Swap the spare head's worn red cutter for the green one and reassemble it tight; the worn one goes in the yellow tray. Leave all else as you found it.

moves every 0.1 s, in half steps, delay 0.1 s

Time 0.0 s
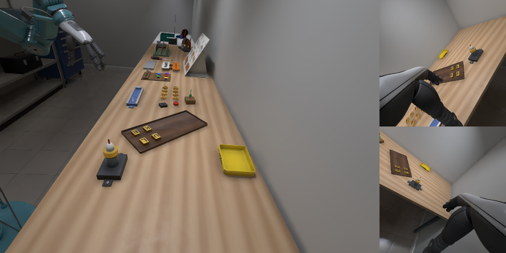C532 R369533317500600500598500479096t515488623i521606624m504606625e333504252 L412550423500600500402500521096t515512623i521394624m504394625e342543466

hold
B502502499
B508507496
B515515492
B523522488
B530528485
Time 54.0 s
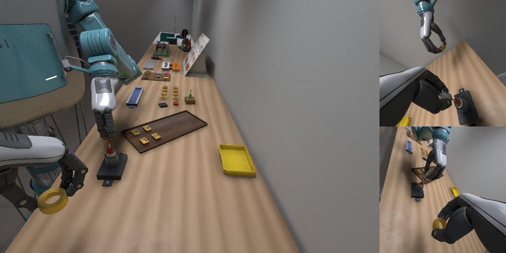C532 R454567302500600500567500574030t515524624i521566625m504570625e375490274 L455571354500600500459500591013t515467624i522440625m505440625e443557441

Rt500509498m500495499 L578492515
Ri500497499 L596512519
Rt500508498 L602524519
L596534519t501490497i499506498
Rt500509498 L572552515t502489497m500504499
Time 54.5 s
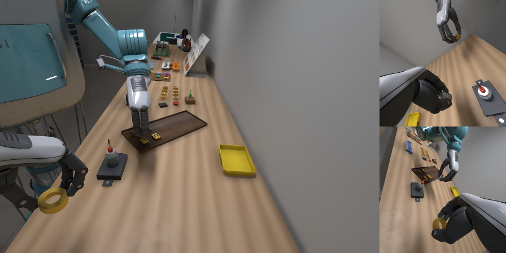C532 R454567302500600500567500574030t515524624i521567625m504570626e375490274 L477572358500600501459499591013t515467624i522440625m505440625e450552444

Rt500511498i499495499m501494498 L544570509i499507498
Rt501512498 L517584504m500505498
Ri499494499m500493498 L504586501
L500578500
Rt500511498i500495499m500494498 L500564500
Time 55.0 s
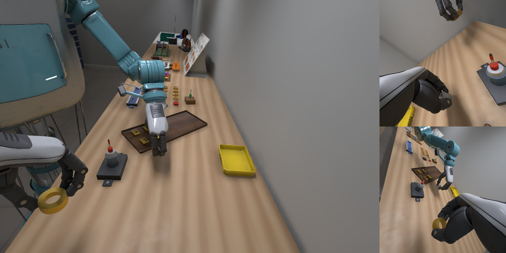C532 R454567302500600500567500574030t516524624i521566626m504570626e375490274 L485591360500600501459499591012t516467624i521440625m504440625e447554446

Rt500509498i500496499m501495498 L500546500
Rt500507498i500497499 L498532500
Rt500506499i500498500m501496499 L500520500
Rm500496499 L500516500
Rt500510498i500497499m500495499
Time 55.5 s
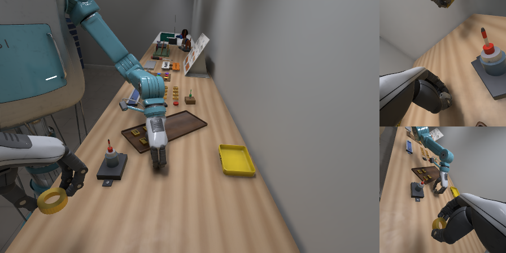C532 R454567302500600500567500574030t516523624i521567626m504570626e375490274 L485601360500600500459500591012t516467624i521440625m504440625e444557446

Ri499496499
Rt500508498i499497499
hold
hold
Rt500509498 Lt500494499i500504499m500502500
Rt500510498i500496499 Lt500499500i500501500m500501500
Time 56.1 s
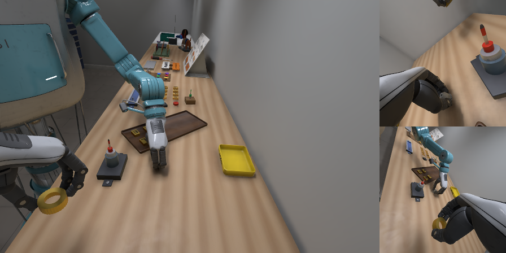C532 R454567302500600500567500574030t516523624i521567626m504570626e375491274 L485601360500600500459500591012t516467624i521440625m504440625e444557446

Rt500511498i500495499m500494498 Lt500501500i500499500m500499500
Lt500501500i500498500m500498500
Lt500502500i500497500m500497500
Lt500502500i500497500m500497500
Rt500509498i500496499 Lt500507500i500493500m500492500
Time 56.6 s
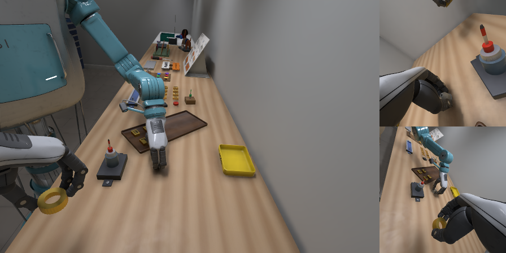C532 R454567302500600500567500574030t516524624i521566626m504570626e375491274 L485601360500600500459500591016t516469625i521438626m504438626e444557446

Lt500505500
Rt499508498i500497499m501495498
hold
Rt500509498
Rt500511498i499496499m500494498
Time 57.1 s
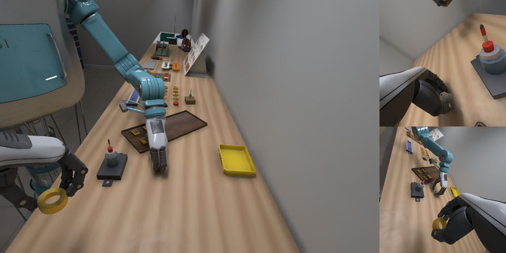C532 R454567302500600500567500574030t515523624i521566625m504570626e375490274 L485601360500600500459500591029t515475625i521431626m504431626e444557446

Rt501514497i499494499m500493498
Ri499493498
L500494500
Rt500513497i500494498 L500484500
L500466500
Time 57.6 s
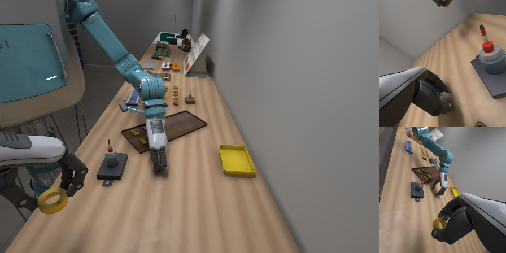C532 R454567302500600500567500574029t516524624i521566625m504570626e375491274 L485601360500600500459500591029t515475625i521431626m504431626e444557446

L500444500
L500420500
L500404500
L489400499
L472406495
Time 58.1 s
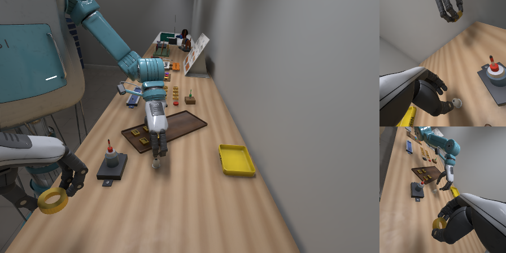C532 R454567302500600500567500574029t516524624i521566625m504570626e375491274 L485585360500600500459500591029t515475625i521431626m504431626e448554446

L444428490t500496499i500502499m500501499
L415460485t500492498i499504499m500503499
L402484482t500497500i500501500m500501500
L402492482t500495499i500503500m500502500
L415504485t500493498i500505499m500502499
